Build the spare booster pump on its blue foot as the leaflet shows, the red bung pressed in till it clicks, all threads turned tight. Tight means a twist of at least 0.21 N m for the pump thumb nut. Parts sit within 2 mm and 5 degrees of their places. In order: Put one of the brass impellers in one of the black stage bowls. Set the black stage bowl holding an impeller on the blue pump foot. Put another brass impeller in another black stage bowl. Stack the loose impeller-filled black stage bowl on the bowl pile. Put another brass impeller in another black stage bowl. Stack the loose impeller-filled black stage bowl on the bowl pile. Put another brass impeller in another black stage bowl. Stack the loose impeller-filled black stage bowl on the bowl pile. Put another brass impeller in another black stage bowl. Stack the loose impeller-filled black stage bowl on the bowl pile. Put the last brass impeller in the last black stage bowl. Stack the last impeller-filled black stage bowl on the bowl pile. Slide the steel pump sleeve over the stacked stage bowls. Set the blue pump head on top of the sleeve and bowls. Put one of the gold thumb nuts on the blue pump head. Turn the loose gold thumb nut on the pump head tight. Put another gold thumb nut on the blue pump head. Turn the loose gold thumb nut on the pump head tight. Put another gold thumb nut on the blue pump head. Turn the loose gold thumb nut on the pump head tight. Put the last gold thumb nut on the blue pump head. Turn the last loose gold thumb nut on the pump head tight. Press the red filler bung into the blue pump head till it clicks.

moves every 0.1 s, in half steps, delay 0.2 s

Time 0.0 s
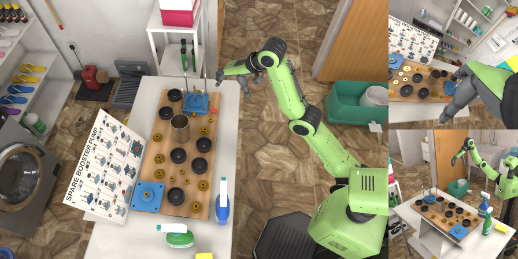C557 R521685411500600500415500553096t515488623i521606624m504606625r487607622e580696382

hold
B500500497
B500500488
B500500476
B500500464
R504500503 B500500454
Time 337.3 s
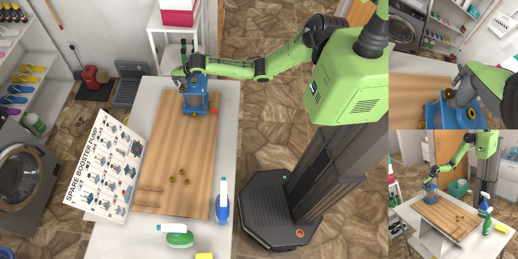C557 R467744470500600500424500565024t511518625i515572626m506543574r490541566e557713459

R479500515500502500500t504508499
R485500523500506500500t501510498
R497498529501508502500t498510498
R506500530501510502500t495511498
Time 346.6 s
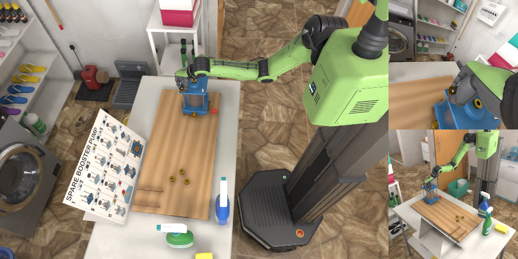C557 R468745467486598489438500579010t514530624i515565625m506545563r490543556e563714460

R507502501488516520500
R505502502490512516500t506519494
R505502502495508512500
R503502501496504506500
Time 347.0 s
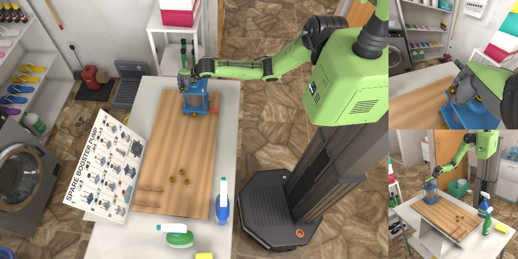C557 R468745467470594483450500587010t512530624i515565625m506545563r490543556e569715462

R503502501
hold
hold
R500500500
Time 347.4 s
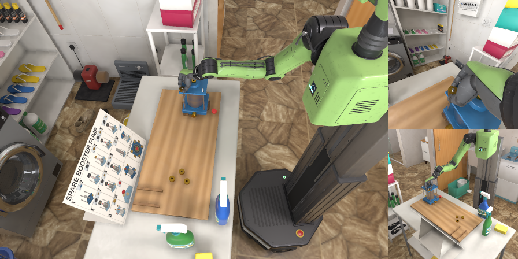C557 R468745467464591481453500588010t512531624i515565625m506545563r490543556e571715463

hold
Rt508519494
hold
R499500498
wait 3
Rt506513496i502485495
Rt502504499i501496499
Rt500499500i500501500
Rt500497500i500502500
Rt500496500i500503500
Rt501495500i500503500r500500501
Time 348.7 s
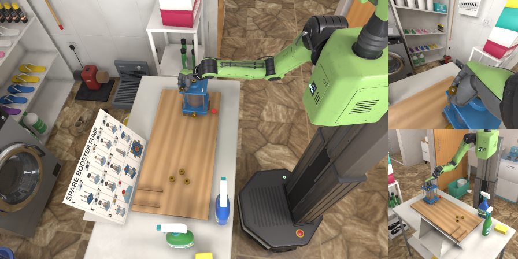C557 R468745467464591480453501588012t512529624i515568626m506545563r490543556e571715463

Rt502495501i500504500m500499505r500498505
Rt502496501m500498507r500497506
Ri500501500m500498508r500498506
Rm500500506r500500505
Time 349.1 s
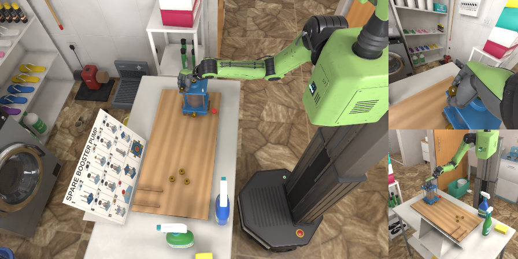C557 R468745467464591481453501588019t514524624i515572626m506544566r490541559e570715463

Rt501499500m500501504r500500504
Rm500501502
hold
Rm500500501r500500501
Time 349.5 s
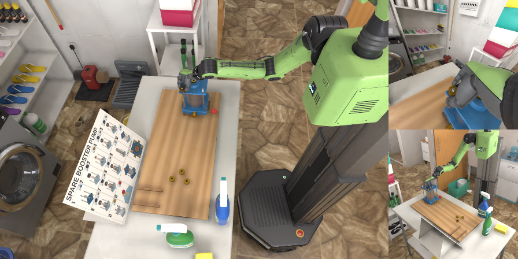C557 R468745467464591481453500588021t515522624i515572626m506543574r490540566e570715463

hold
Rt500501500i500499500
R501500502504498494500
R501500502507494487500
R500500500512488483500
R497500499514482479500
R495498498515478477500
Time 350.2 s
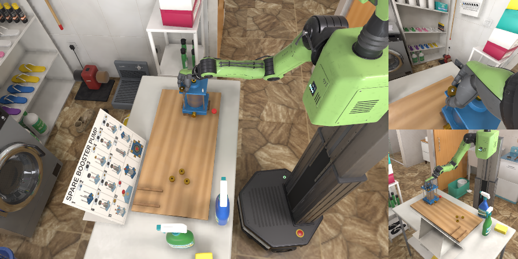C557 R469745467469593482451500587020t515523624i515572626m506543574r490540566e569715462

R496498497515476477500
R496498497515476481500
R497500499514474484500
R497500499514472484500
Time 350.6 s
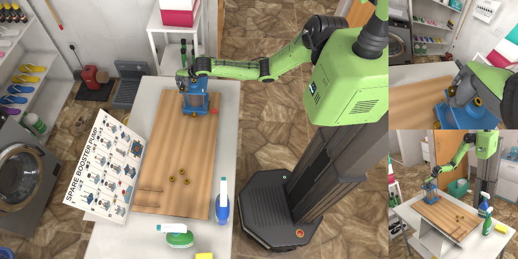C557 R469745467486599489438500579020t515523624i515572626m506543574r490540566e563714460

R498500496515470486500
R498500496516470487500
R498500496514470488500
R498500496515470490500
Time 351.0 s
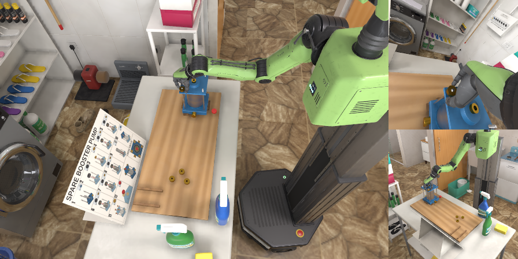C557 R469745467500600501422500562020t515523624i515572626m506543574r490540566e560714458

R500500496516470492500
R501502497514472493500t500499500
R501502497512476494500
R499502498509484495500
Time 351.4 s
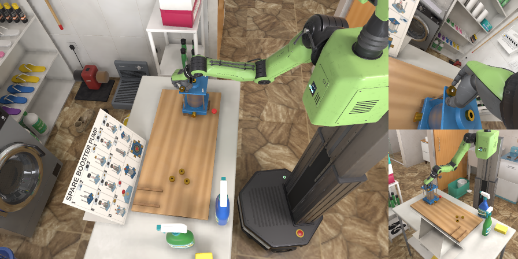C557 R469745467506599513410500543020t515523624i515572626m506543574r490540566e559714457

R500502500504492498500t499499500
R500500500502496499500
hold
hold
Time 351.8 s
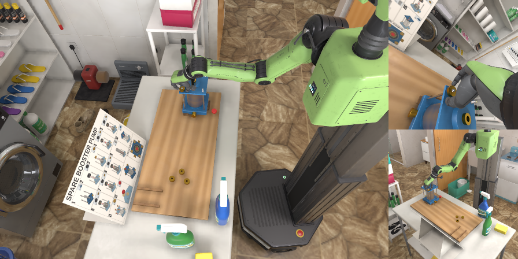C557 R468745467507598519406500534020t515522624i515572626m506543574r490540566e559714457

Rt500505500i500494500
Rt500512500i500488500
Rt500509500i500491500
Rt501505499i501494498m500500499r500500499
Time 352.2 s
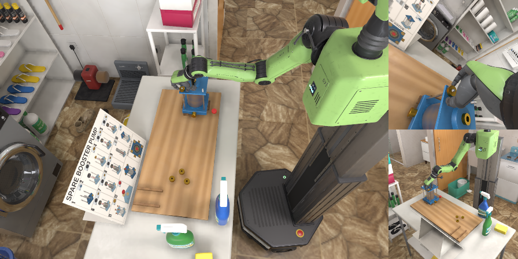C557 R468745467507598520406500533017t515524624i515569626m506543574r490540566e560714457

Rt502511496i502487495m500500497r500500497
Rt502519493i503480492
R502500499498502501500m500500497r500500497
R502500499496508502500t503521493i503479492m500500497r500500497
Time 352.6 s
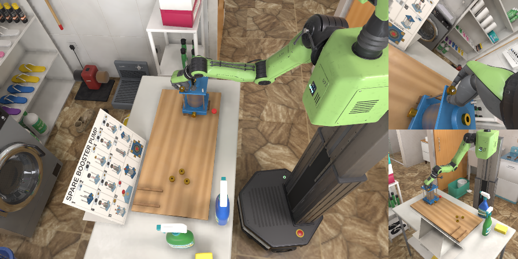C557 R468745467507598520406500533011t515529624i516565625m506543572r490540564e560714457

R501500502493514504500i503479493m500500497
R502498504489520505500m500500497r500500497
R502498504488526506500m500500497r500500497
R502498504486530507500
